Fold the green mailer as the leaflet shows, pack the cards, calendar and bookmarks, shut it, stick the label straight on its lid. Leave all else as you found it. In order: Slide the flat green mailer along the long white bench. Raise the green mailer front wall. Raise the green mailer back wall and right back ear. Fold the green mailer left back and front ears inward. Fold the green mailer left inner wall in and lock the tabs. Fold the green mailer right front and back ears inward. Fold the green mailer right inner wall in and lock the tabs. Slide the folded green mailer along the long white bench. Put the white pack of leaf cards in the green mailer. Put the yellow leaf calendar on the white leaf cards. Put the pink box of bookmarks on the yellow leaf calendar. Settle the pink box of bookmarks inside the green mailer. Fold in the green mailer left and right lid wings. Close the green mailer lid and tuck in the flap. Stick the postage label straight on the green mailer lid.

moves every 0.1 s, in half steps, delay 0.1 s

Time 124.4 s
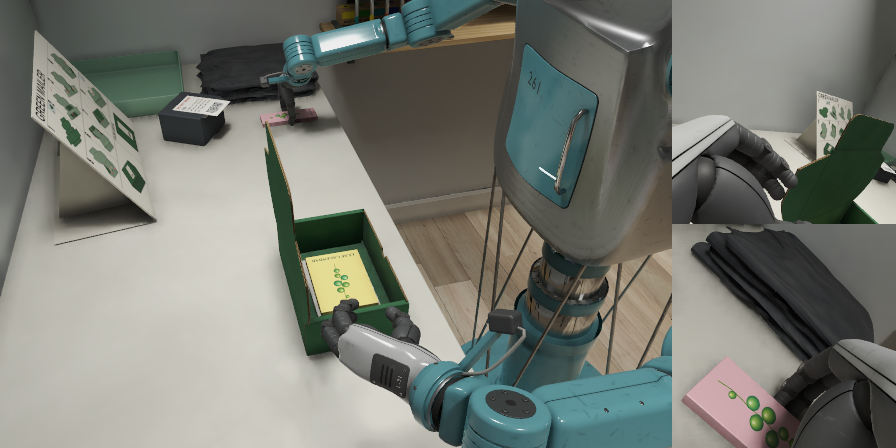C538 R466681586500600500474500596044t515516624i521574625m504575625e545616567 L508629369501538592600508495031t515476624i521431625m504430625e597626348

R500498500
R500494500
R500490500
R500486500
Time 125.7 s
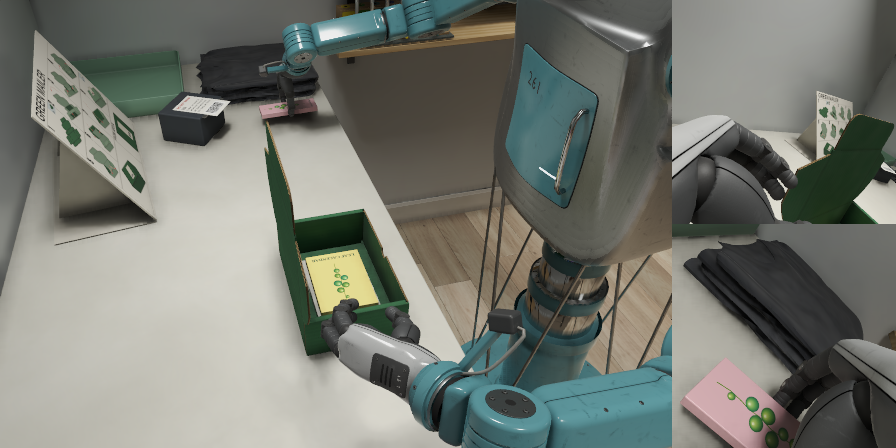C538 R466675586500600501474499596044t515515624i521574625m504574625e545613570 L508629369501538592600508495031t515476624i521431625m504430625e597626348

R508440474500478500500
R509430463499472498500
R516436432499466498500
R521450403499462498500
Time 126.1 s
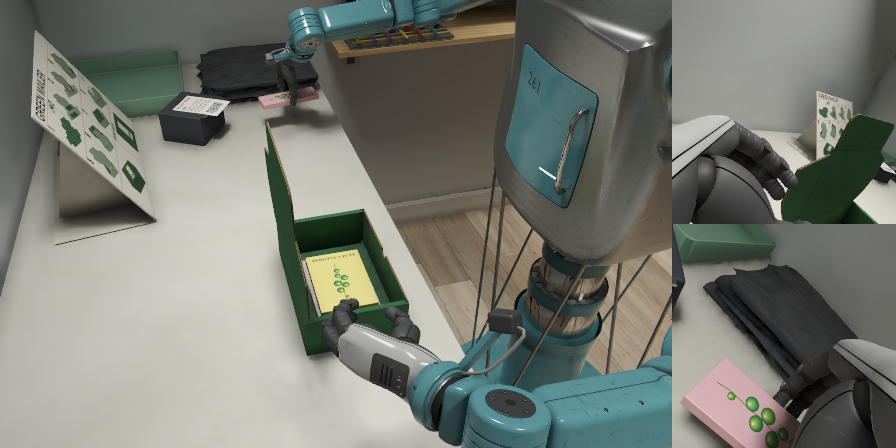C538 R468663581500600501460499592044t515515624i521574625m504574625e549608576 L508629369501538592600508495031t515476624i521431625m504430625e597626348

R527470381499460498500
R528486370500462500500e499508496
R530498363500462500500e491522485
R529498364499464498500
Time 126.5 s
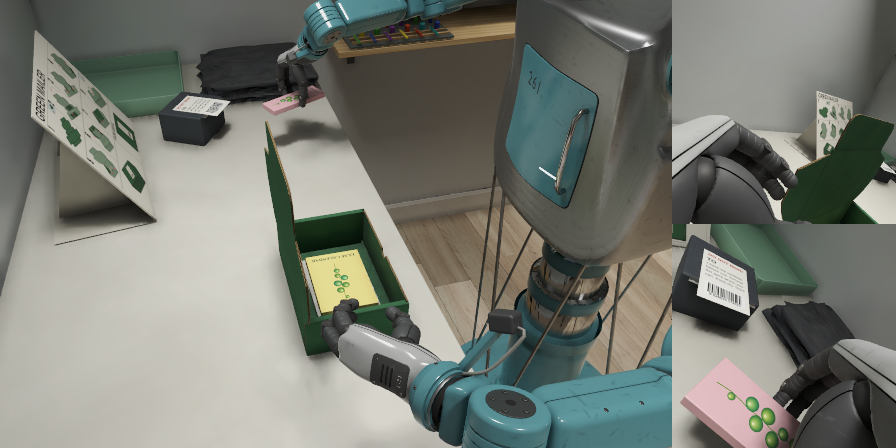C538 R473656557500600501436499577044t515515624i521574625m504574625e551606578 L508629369501538592600508495031t515476624i521431625m504430625e597626348

R530498366499464498500
R528498367497462500500
R530498366497462500500
R530498366499464498500
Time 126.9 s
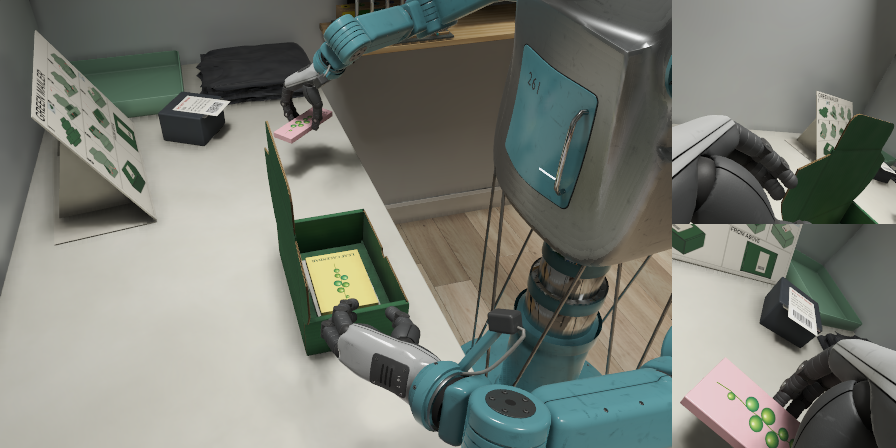C538 R480656529500600500418500557044t515515624i521574625m504574625e547614571 L508629369501538592600508495031t515476624i521431625m504430625e597626348

R530498366500464500500e465540436
R528496367500462500500e463534433
R528496367499462498500e464532424
R527498365499464498500e466532417
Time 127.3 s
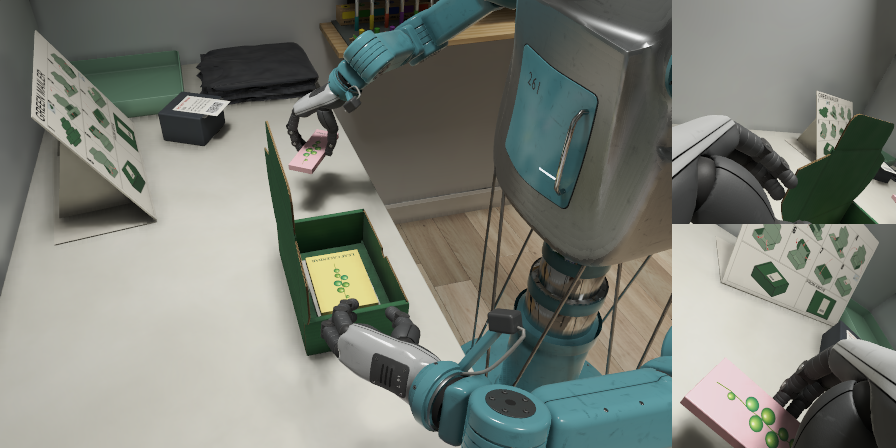C538 R486655500500600501405499532044t515515624i521574625m504574625e541623557 L508629369501538592600508495031t515476624i521431625m504430625e597626348

R527498365500464500500e467526412
R524498365498464501500e469520408 L497498502
R522500364497466500500e472514405 L483486518
R519500364499468498500e476508400 L465472540
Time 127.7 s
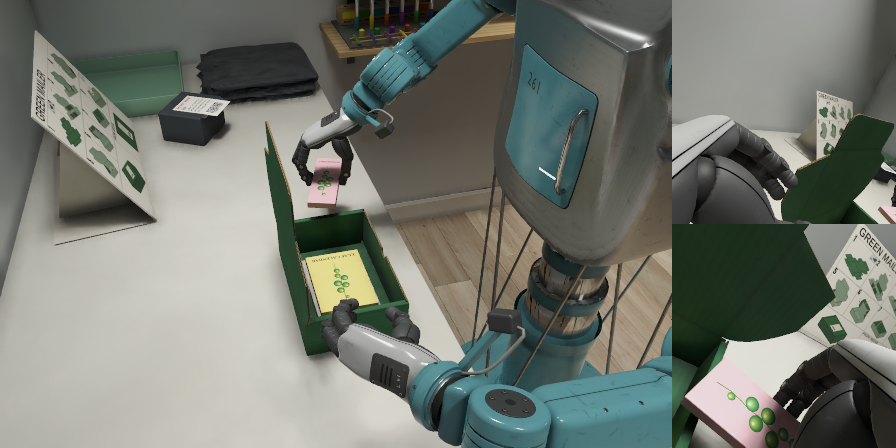C538 R492655472500600501400500506044t515515624i521574625m504574625e534629538 L508629369501538592600508495031t515476624i521431625m504430625e597626348

R517500365499468498500e478500400 L448456560
R515506369498470501500e485496405 L438446573
R512530395498476501500 L433442577
R508558425497482500500 L434444574
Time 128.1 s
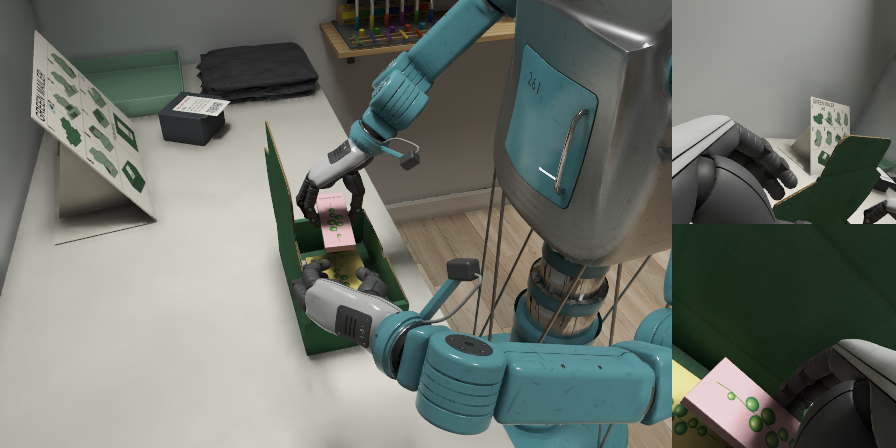C538 R496655443500600501401500483044t515515624i521574625m504574625e529629517 L498620380501538592600508495031t515476624i521431625m504430625e588625350

R503574462499490498500 L447454562
R501572489 L463468544
R500556500 L482484522
R500540503t501517497i499489498m500494499 L493494508
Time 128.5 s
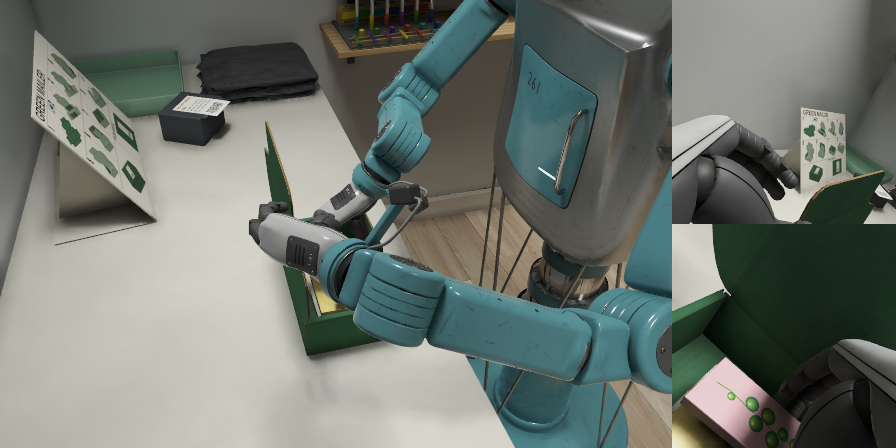C538 R497668433500600501403500475044t515515624i521573625m504574625e532631511 L486611393501538592600508495031t515476624i521431625m504430625e576622354

R500522503t500506500i500496500m500498500
R500508503t500499500i500501500m500501500
Rt500499500i500501500
Rt500499500i500502500m500502500
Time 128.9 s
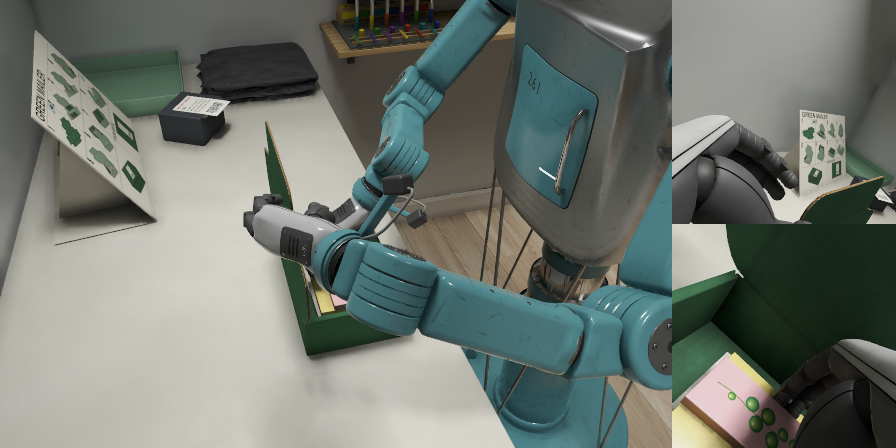C538 R497673433500600500403500475046t515514625i521574626m504575625e534633512 L485610394501538592600508495031t515476624i521431625m504430625e576622354

Rt500499500i500502500m500502500
Rt500495500i500507500m500507500
Rt500495500i500510500
Rt500497500i500510500m500505500
Rt500501500i500507499
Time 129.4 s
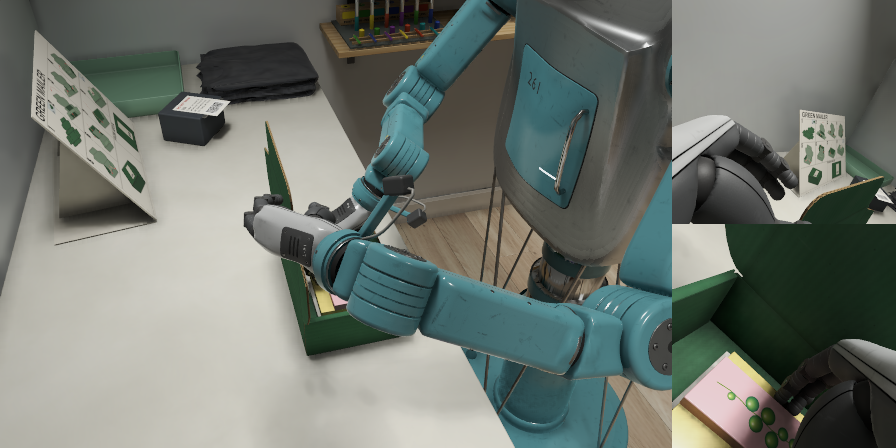C538 R497673433500600500403500475057t515509625i521581626m504581625e534633512 L485610394501538592600508495031t515476624i521431625m504430625e576622354

Ri500501499m500501500
Ri500498500m500501500
Ri500497500
Rm500501500
Rm500501500
R500498500i500499500 L500502503t500497500i500502500m500503500
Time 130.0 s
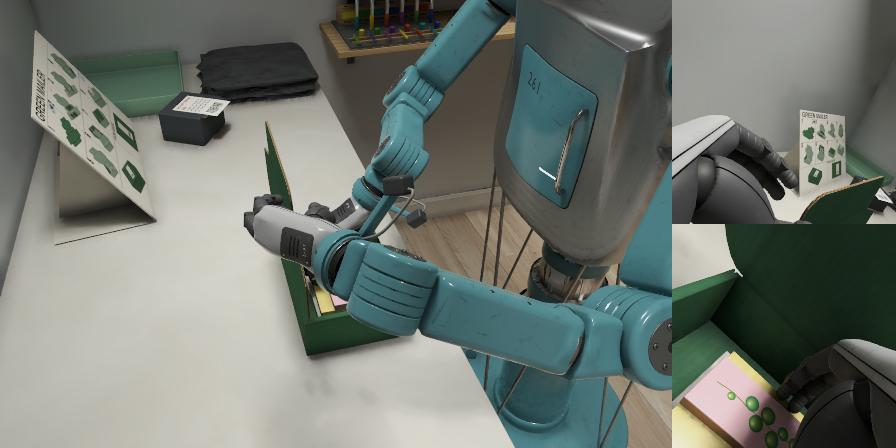C538 R497673433500600500403500475059t515510625i521584625m504583625e534633512 L485610394501538592600508495031t515476624i521431625m504430625e576622354

R502482496m500501500 L496508521500500503500i500501500m500501500
R507468489e488492491 L492512542t501492498i500503499m500502499
R528478474e498496474 L488514553500500503500t500496500i500503500m500504500
R545496457e512504460 L488516553t500497500m500505500
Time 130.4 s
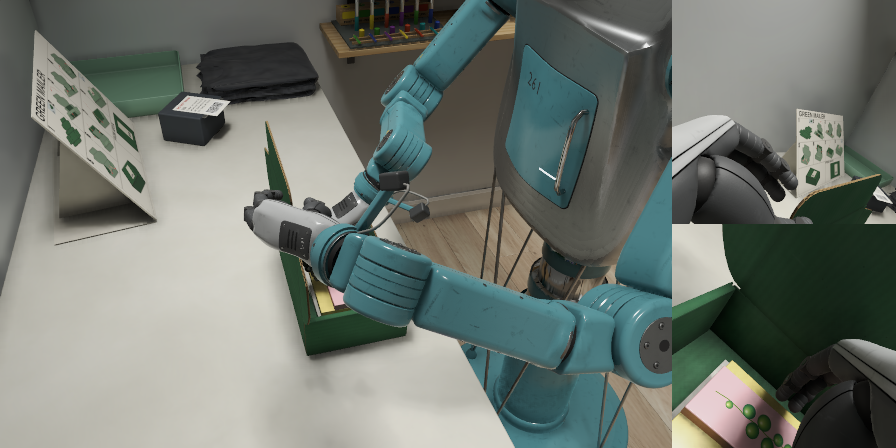C538 R499669431500600500403500475059t515510625i521583625m504584625e533632511 L484612400501538592599510495024t515471624i521433625m504432625e575623356

R545504457m500499500 L491512537i500502501
R530504474 L496506521t500498500i500503500m500505500
R514502489 L497502510t500497500i500504500m500505500
Lt500497500i500505500m500505500
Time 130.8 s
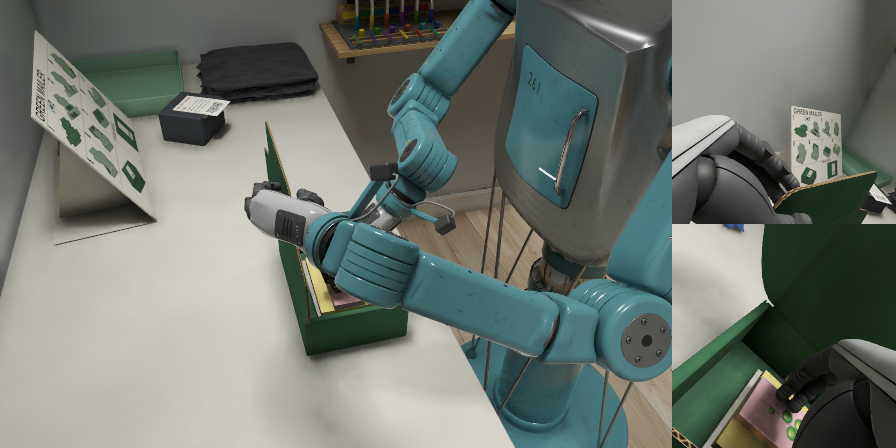C538 R507670424500600500403500475058t514511625i521583625m504583625e536633504 L482614407500538592599510495017t515469624i521436625m504438625e574625360

R502502499t501499500 Lt500497500i500504500m500505500
Lt500497500i500504500m500505500
Lt500497500i500505500m500505500
Lt500497500m500505500
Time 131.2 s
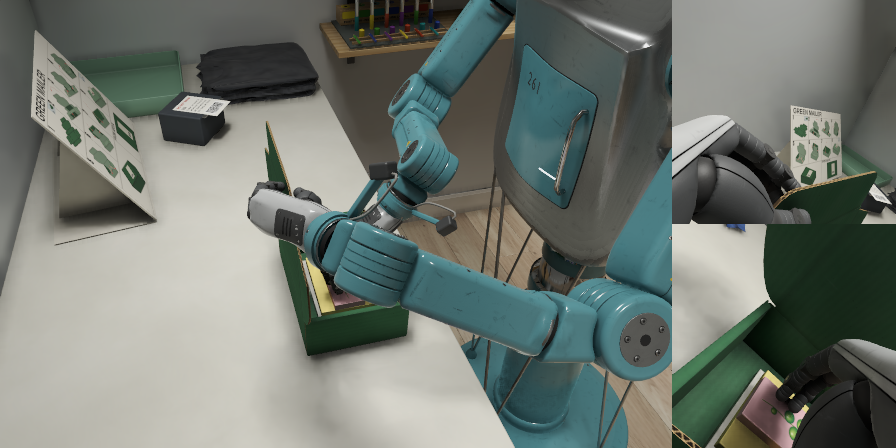C538 R507670424500600500403500475057t515511625i521583625m504583625e536633503 L482614407500538592599510495008t515466624i521441625m504444625e573625360

Lt500496500i500505500m500505500
Li500505500
Lt500496500i500505500
Rt501498499 Lt500497499i500503499m500501499
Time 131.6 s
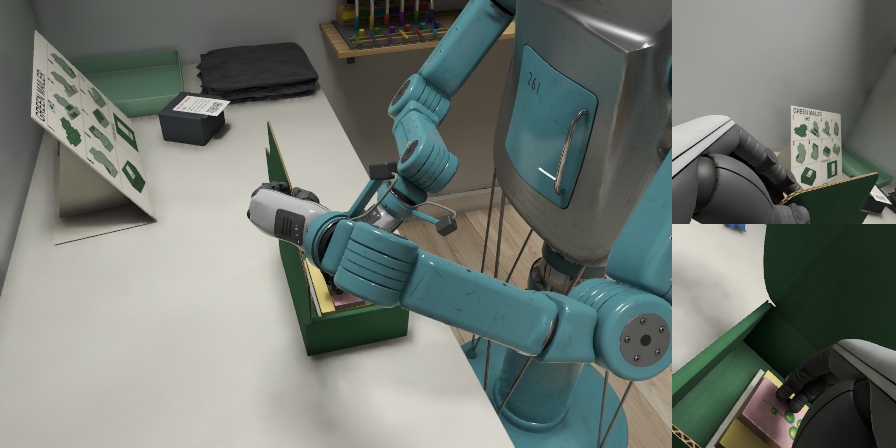C538 R507670424500600500403500475057t515511625i521583625m504583625e536633503 L482614407500538592599510496001t516463624i521445626m504449626e573625360

Lt501490496i499505497m500503498
Lt501485494i499509495m500505497
Lt501485494m500504498
L503500500499500506500m500505498
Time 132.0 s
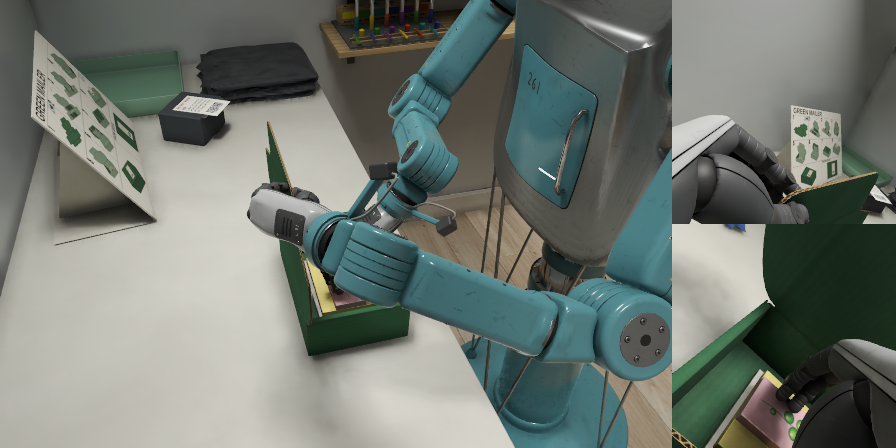C538 R507670424500600500403500475058t516510624i521583625m504583625e536633503 L482614407500538592599510496000t516462624i521446625m504450625e574625360

L511500501492500529500
L522500506486500557500i499510496
Rt500498501 L536506510479502584500
L544514511476502600500
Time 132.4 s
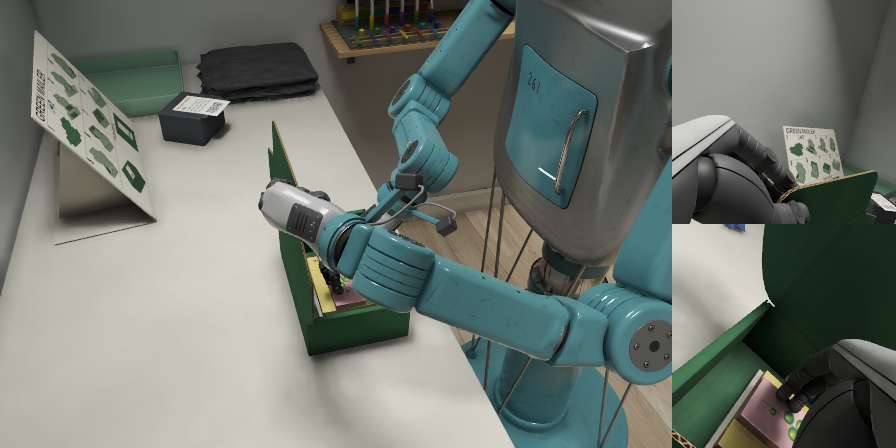C538 R507670424500600500403500475058t516510624i521583625m504583625e536633503 L485614407489544589593537494000t517461624i521445625m504452624e578629361

L547528512474500604500t498487495m501501499
L543542513473500602500i500514495
Rt500499500 L534554511473500599500t493491497i500514495e525532564
Rt500499500 L523564510475502592500t490496499m500501500e511514534
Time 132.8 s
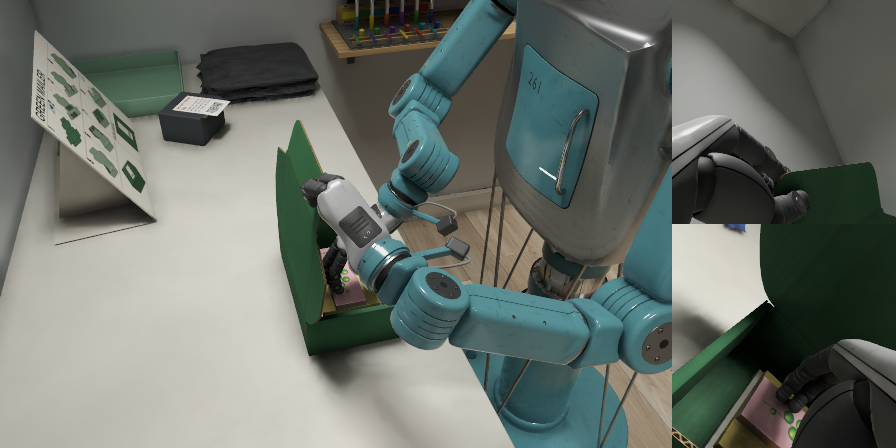C538 R507670424500600500403500475059t515510625i521583625m504583625e536633503 L494618409456539581544588481000t524454621i521440627m505453623e589640374

L509570505480500576500e494502515
L497568502484500558500t487500500e480496503
L487562500486500541500e470492500
L483556498488500527500t488498499m500502499
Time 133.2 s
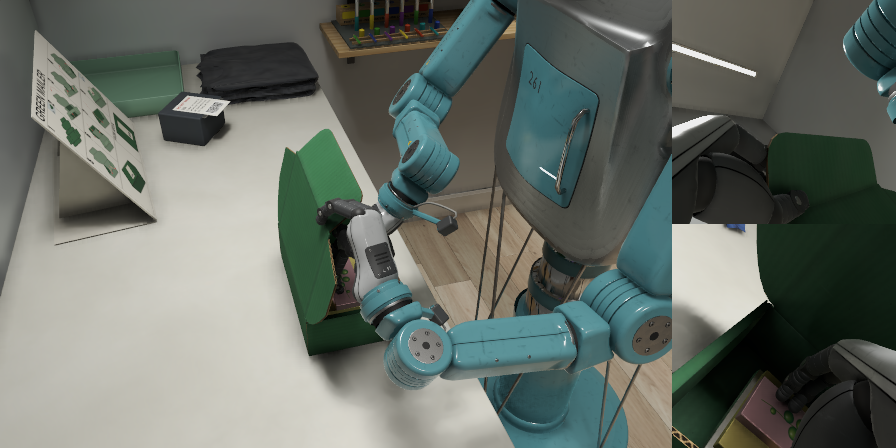C538 R507670424500600500403500475058t516510625i521583625m504583625e536633503 L495628410440521577495595470000t521454621i521437628m504453624e589642379

L483546498493500513500t495496498
L484536499494500499500
Rt499499499 L494516502500500480500e513500485
L506494505503500462500
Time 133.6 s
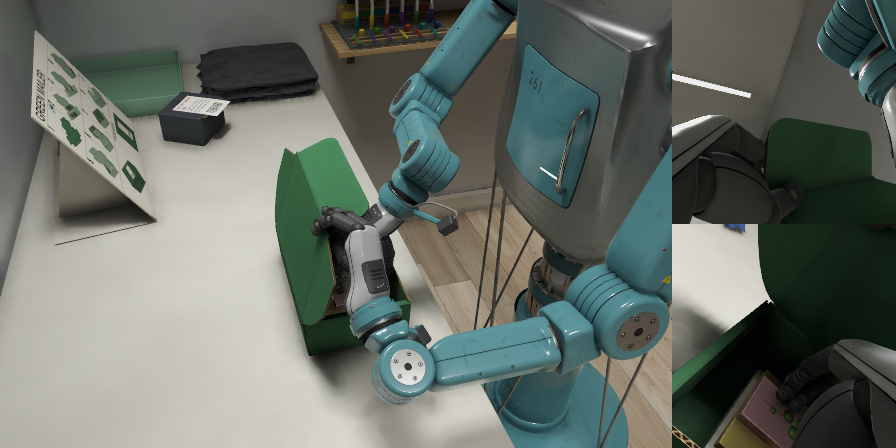C538 R507670424500600500403500475058t515510625i521583625m504583625e536633503 L493631409439517577487594469000t522446618i521429629m504454623e584640379

L508474507507500447500
L501458504511500439500i499524493
Rt500499500 L493452501516500432500i499517495m500499500
L490452497517500434500t497494498i500509498m500500499e510470431
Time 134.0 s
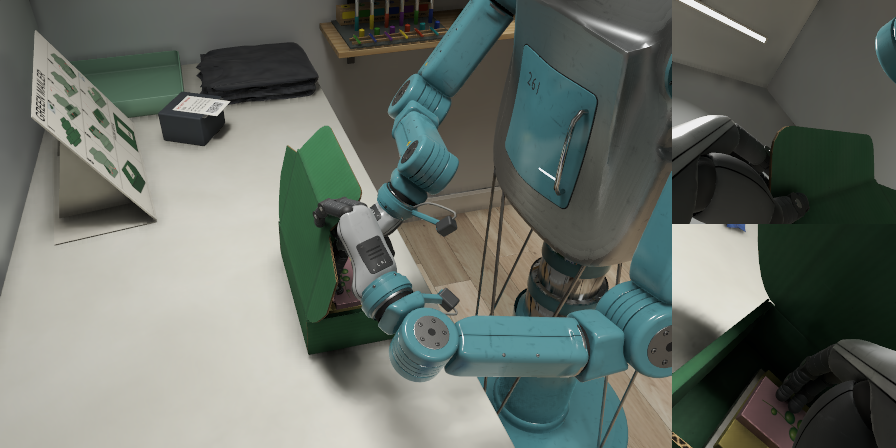C538 R507670424500600500403500475058t515510624i521583625m504582625e536633503 L495626410449534579525594476000t521457622i521441627m504454623e591641373

Rt500500501m500502501 L493466498513500457500t500495498i501500500m500501500
L496482498t502495498i500495501m500501500
Ri500502501m500503501 Lt502495498i500493501m500499500
L500496500500500500500t501497498i500495500m500498499
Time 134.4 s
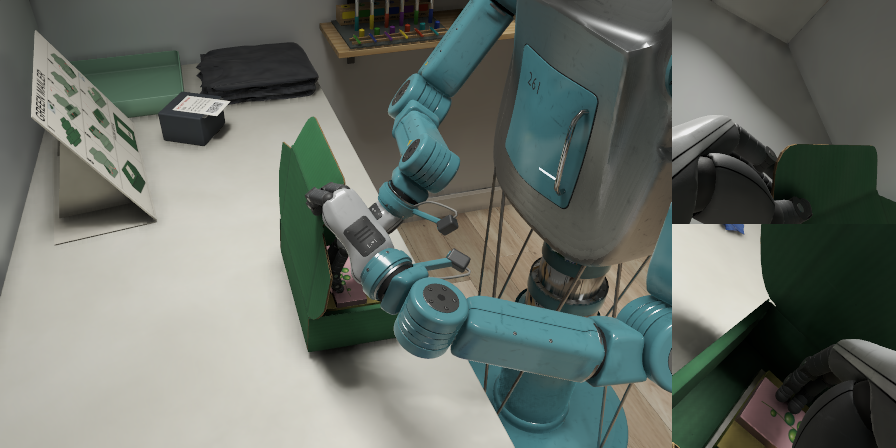C538 R507670424500600500403500475058t515509625i521583625m504583625e536633503 L494621410458540582548586482000t521460623i521440627m504453624e593637364

Lt500499499i500496500m500497500
Lt499505500i500495500m500492501
Rm500499500 Lt496513501i500496499m500482502
Lt495514502i500499499m500485501
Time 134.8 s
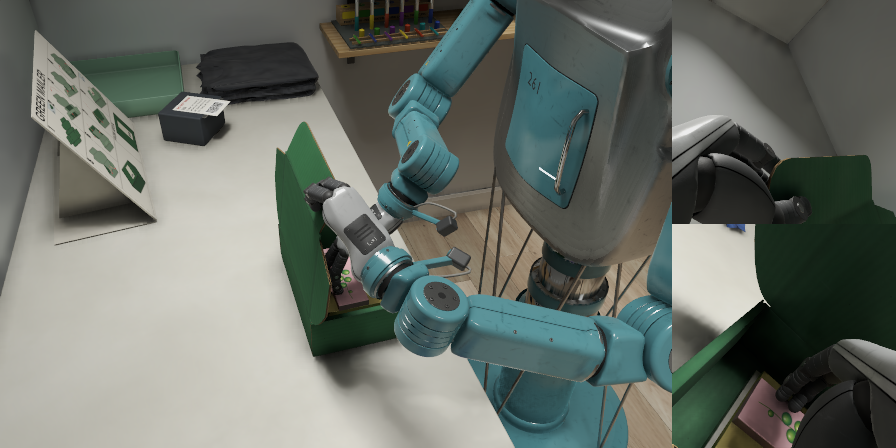C538 R507670424500600500403500475059t515510625i521584626m504584626e536633503 L494620410458540582548586482005t521461622i521434627m504448624e593636364

Lt495509502i500501499m500491501
Lt497502501
Li500502499
R498494501 L502500493500500497500t499502500i500499499m500498500
R494468505 L511500459505500484500t500504500i500497499m500496500
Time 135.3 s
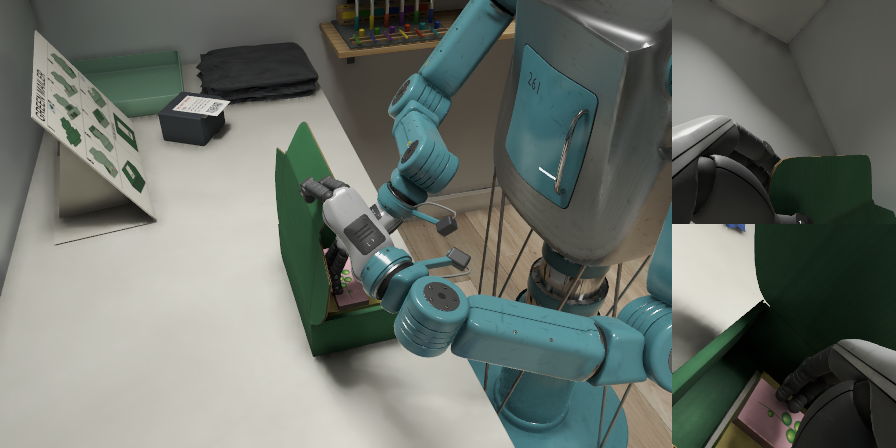C538 R507670424500600500403500475059t515510625i521584626m504583626e536633503 L494621410458540582548586482021t516471624i521434626m504435625e593637364

R487440515498500501500t500501500i500499500m500497500 L520500424507498469500i500496500
R477428546487500503500t500507500i500493500m500491500 L521504413511494461500
R468432583475498504500t500510500i500489500m500487500e482496605 L515506425514488459500t500501500
R464452617465496504500t500510499i500489499m500489499e502498656 L505510448515482458500
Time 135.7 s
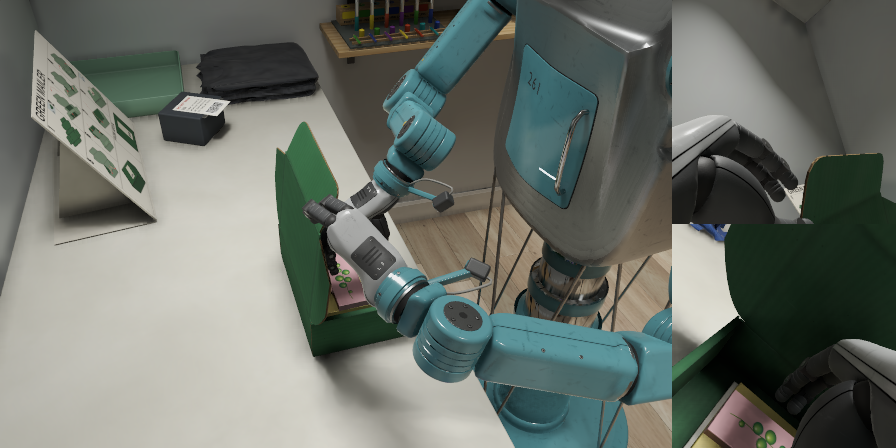C538 R504659428499600496403498475055t515511625i521582626m504580626e533632508 L497621397465543583564576487028t515475624i521431625m504432625e598632355

R462470633458496505500t500510499i500494499e530490689 L497512467515476461500
R461478639452500504500t500504500i500495500e554470701 L493516475513472462500
R457478634450502501500t500503500m500499500 L493514478512472463500
R451476619449508494500t500499500i500501500 L492514476512472463500e515432441
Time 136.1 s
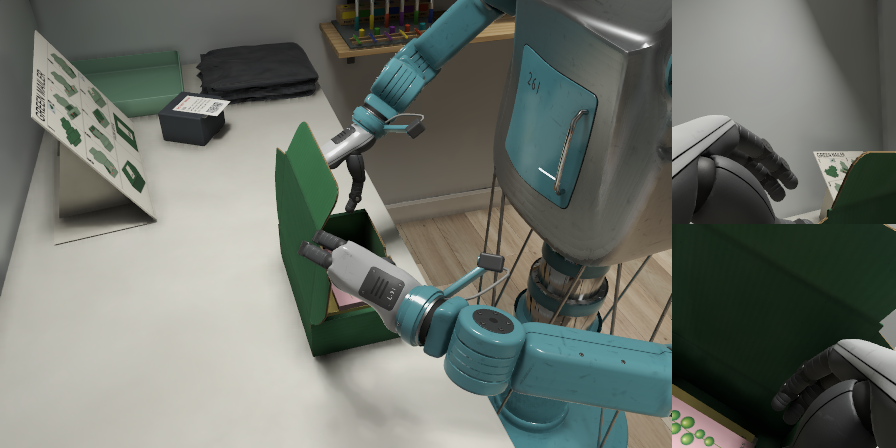C538 R496651454497594467404488475033t515522624i521572625m504570625e538629545 L497624388464545582584555507028t515475624i521431625m504431625e605625346

R446476597449514486500t501505499i500497499m500498500 L492514476513472465500e505416438
R453480570456516486500t500502500i500499500m500500501 L494512479512478470500e497416447
R462484549467514487500t500504500i500496500m500499500 L496508485510482477500e490424457
R468488537473510488500t501508498i500494499m500497499 L496508485508486481500e488438469
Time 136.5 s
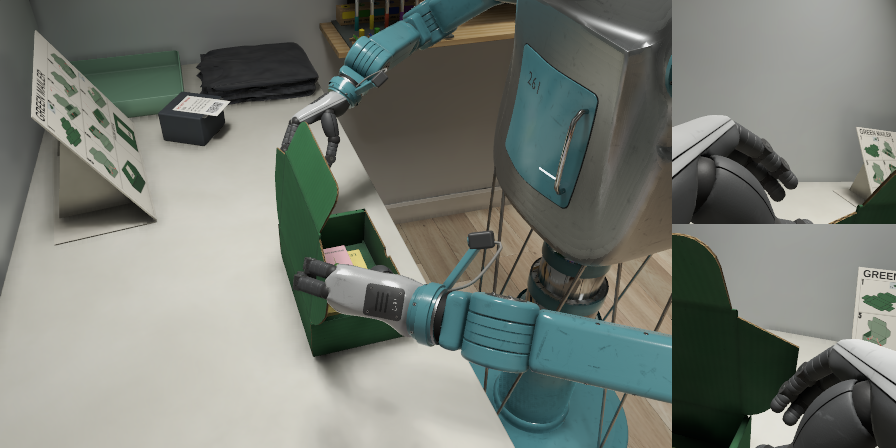C538 R485646473499578437401489488029t515525624i521569625m504568625e548616569 L496626383460547579591531527028t515475624i521431625m504431625e606610334

R466488531473510488500t500499500i500501500m500500499 L497506487510486480500e495464484
R452480522465512487500i500502500m500501500 L495512484512482473500e502506503
R436472512457512487500 L490520480514476469500e502532516
R431472493462508494500 L479538486517480477500
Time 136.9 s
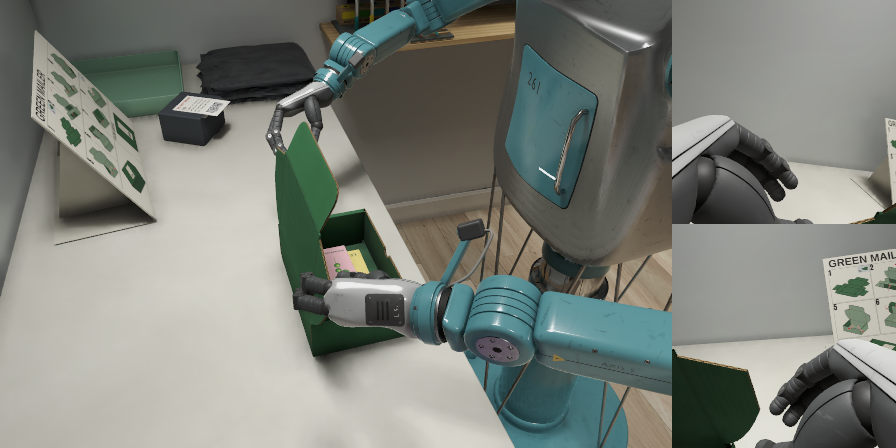C538 R477642479500562421400497497026t515527624i521568625m504568625e549611574 L495628380459548578591515539028t515475624i521431625m504431625e605602331

R442478474473502498500 L472548499517488489500
R467488477486500501500 L480536503510494497500
R488494491
L500500500
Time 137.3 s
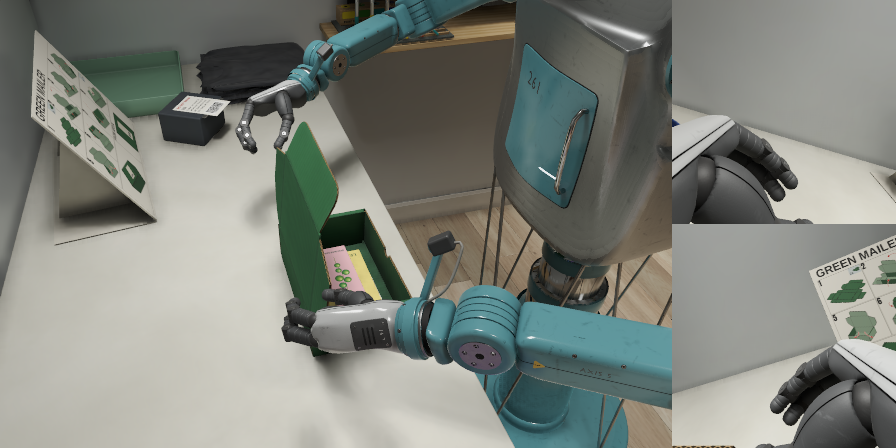C538 R465636475499544410400500501029t515525624i521569625m504569625e542612569 L490636379456544578587500549028t515475624i521431625m504431625e603610335

hold
hold
hold
hold
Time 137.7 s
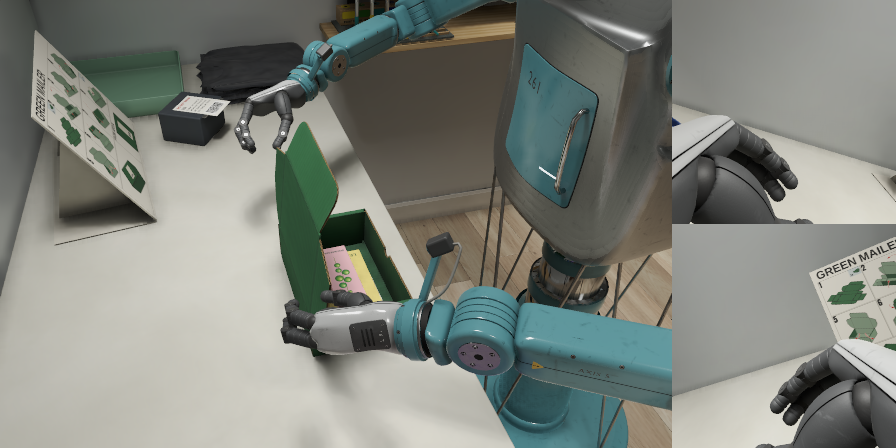C538 R465636475499544410400499501029t515525624i521569625m504569625e542612569 L490636379456544578587500549028t515475624i521431625m504431625e603610335

R503502500
hold
hold
hold
R521502501 L528502504500496500500
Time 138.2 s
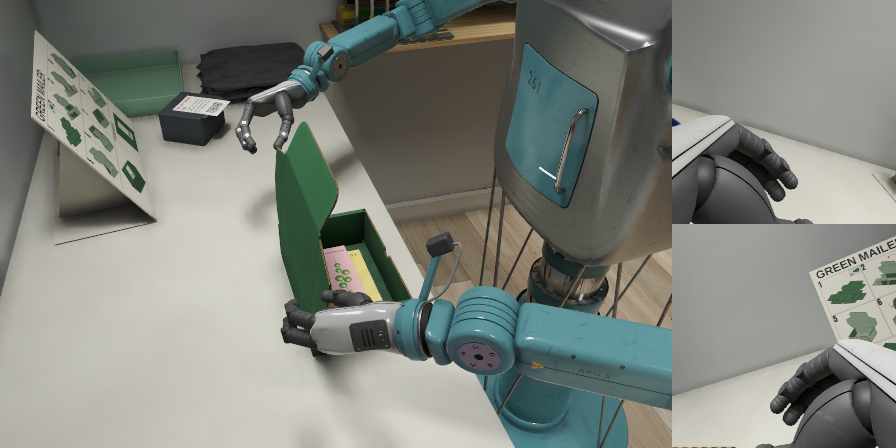C538 R466636476499544410400499501029t515525624i521569625m504569625e543612569 L490636379456544578587500549028t515475624i521431625m504431625e603610335

R540502499499502498500t500502500i500498500m500498500 L551502511500492500500t500497500i500502500m500503500
R539500485500506500500i500499500m500499500 L538502526500490500500m500501500
R523500467500510500500t501507499i500497500m500498500 L507500538501488502500t500492498i500505499m500502499
R511502461500510500500t500504500i500497500m500496500 L489502539500488500500t500497500i500504500m500504500
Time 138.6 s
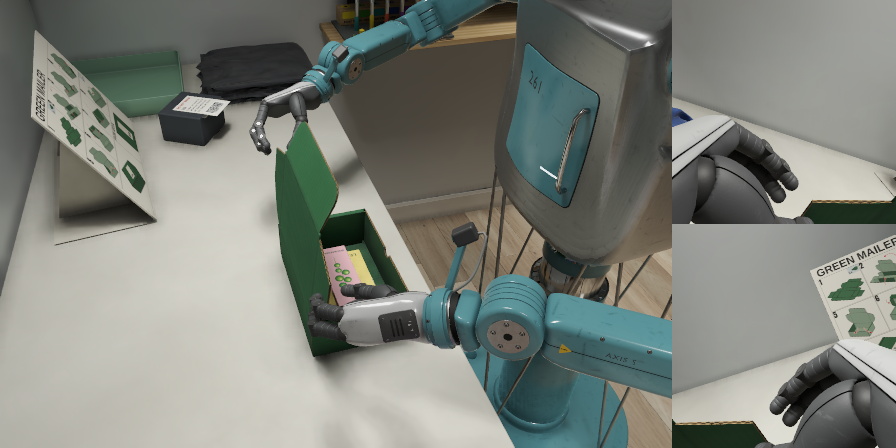C538 R473636474496544410400499504026t515526624i521567625m504567625e548616569 L497636383452544576584500554024t516473624i521433625m504433625e610615338

R509500465500510500500i500496500m500495500 L490500533500490500500t500498500i500501500m500501500
R507498477500508500500t499502501i500496500m500495500 L496498524500494500500t500495499i500503499m500502499
R503500488t500503500i500496500m500495500 L497500512t500498500i500503500m500503500
R499500496t500504500i500496500m500495500 Lt500498501m500504501
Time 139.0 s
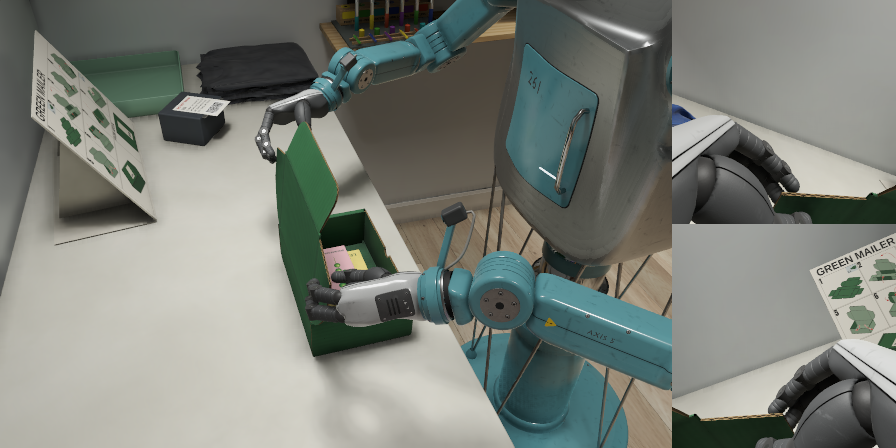C538 R474636467491544411401500510018t515530624i521563625m504563625e552627561 L495636389447544572581500559016t516468623i521437625m504435624e609626347

Rt500504500i500496500m500499500 Lt500499501i500502501m500503501
R502500499t500504500i500496500m500501500 Lt500498500i500504500m500505500
Rt500504500i500496500 Lt500496500i500504500m500506500
Rt500504500i500496500 Lt500496500i500505500
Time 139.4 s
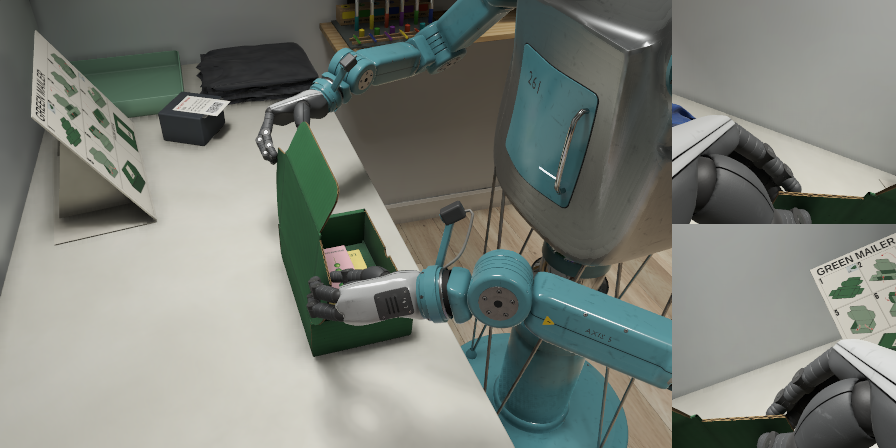C538 R474637467491544411401500510010t515535624i521558625m504561625e552627560 L495636389447544572581500559010t516466624i521440625m504440625e609626347

Rt500504500i500495500 Li500504500m500505500
Rt500504500i500495500 Lt500496500i500505500m500501499
Rt500504500i501500500 Lt500501500i500505500
Rt500504500i500501500 Li500505500
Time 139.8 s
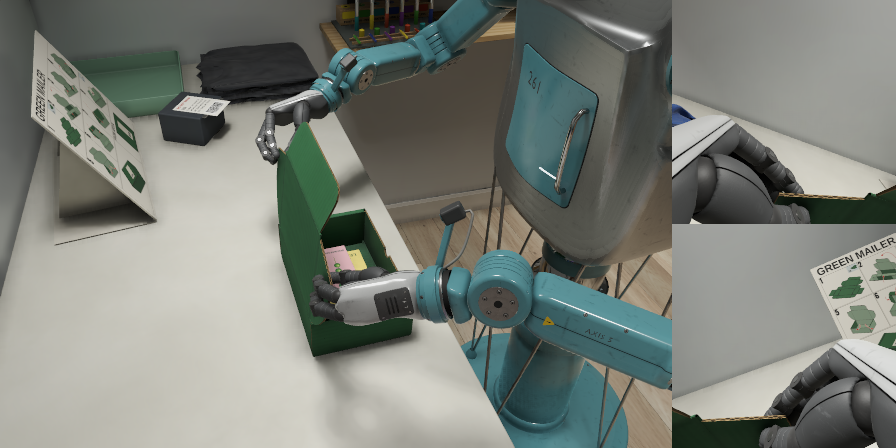C538 R474637467491544411401500510004t515539624i521554626m504562625e552627560 L495636389447544572581500559004t515463625i521445625m504444626e609626347

Rt500503499i500496499m500498500 Lt500494498i500502499m500504499
Rt500507497i499490497m500496499 Lt501487496i499505497m500506498
Rt501512495i499486495m500494498 Lt501483494i499507496m500507498
Rt501514494
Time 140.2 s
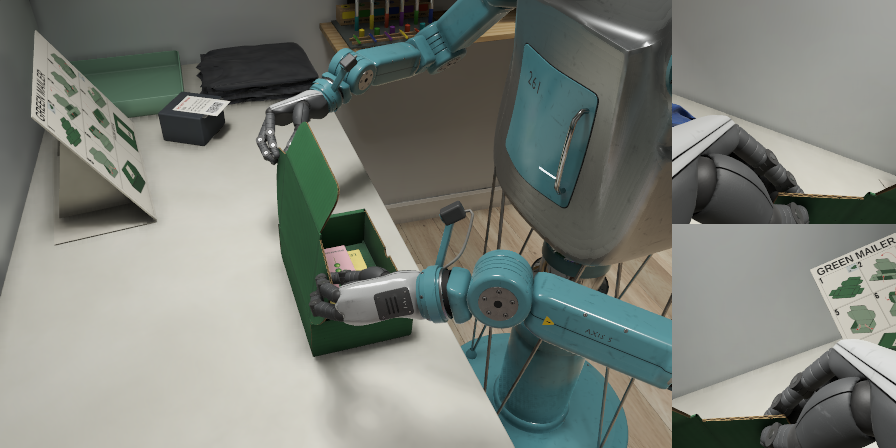C538 R474637467491544411401500510001t515541624i521553626m504560625e552627560 L495636389447544573581500559000t515462624i521449625m504444625e609626347

R502500499500504500500t502515494 L501500502500496500500m501507497
R514502499500520500500i498488495 L512502509500480500500t502486495
R527504499500536500500 L524504514500462500500
R537504499500544500500e589576416 L530504520500454500500
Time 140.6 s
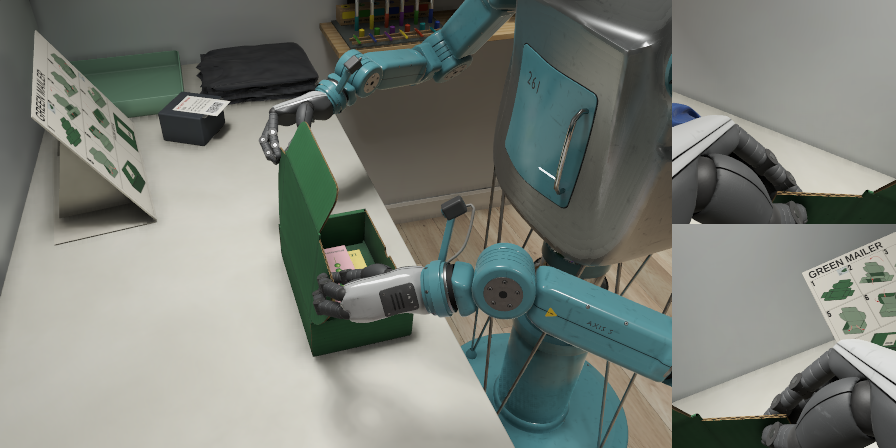C538 R475637467483544412402500519000t515542624i521553626m504559625e555631557 L496636390441544567575500566000t515461624i520449624m505444626e611630351

R539506495500544500500e591566405 L531504524500456500500
R541506488500540500500e588550399 L529506531503460500500
R542506480500536500500t503513495m501494497e582534401 L528506539503464500500t503488496m500510496e523534624
R542506473499530498500e566522416 L521504544500470500500e514520600
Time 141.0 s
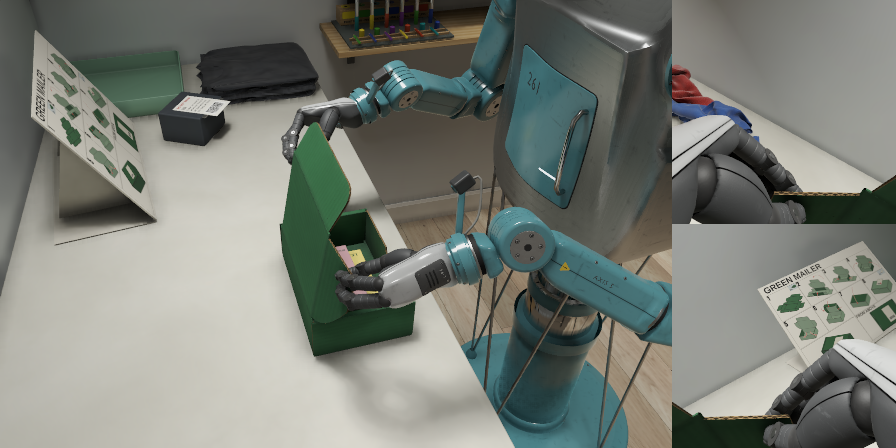C538 R482638467457544421412500548000t514543623i521554626m504560625e574644539 L502637393423544546551500586000t514459623i521448625m505443626e618644377

R536504467499524498500e545512435 L514504545500476500500e506512576
R531506466500520500500m500498499e530506454 L510504545501482502500e502506554
R529508465498514501500e518502468 L507506545501486502500i500509496m500505497e498504537
R526508465498506501500m500501501e506502488 L505508542501492502500t501487495i500508497e497502515
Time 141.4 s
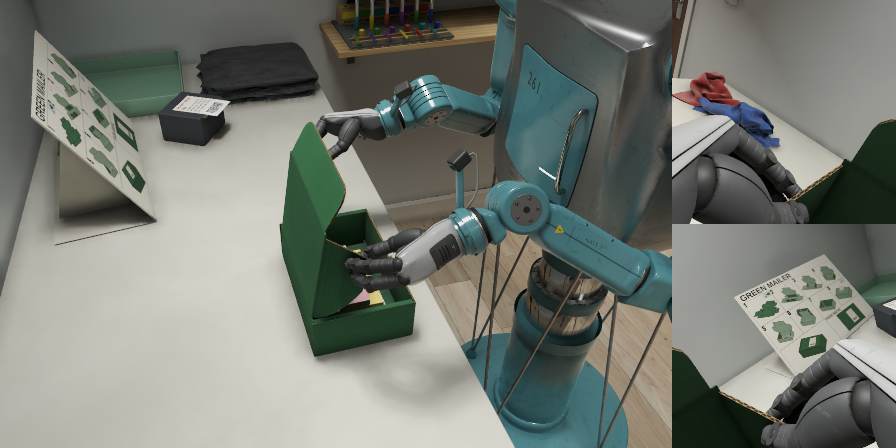C538 R489638462444544430422500563000t516541624i521555626m505556623e585647526 L505638401416543532536501593000t516461624i521446625m504447625e620647394

R521510468497502502500m500499500e495500504 L505510539502498503500e498500494
R523516474495498504500e496498521 L510516535504502505500e505498481
R528526481495496504500e502496532 L516526533504506505500e517496477
R533538487492494503500e512492541 L522538531505506506500t497487495e533492484
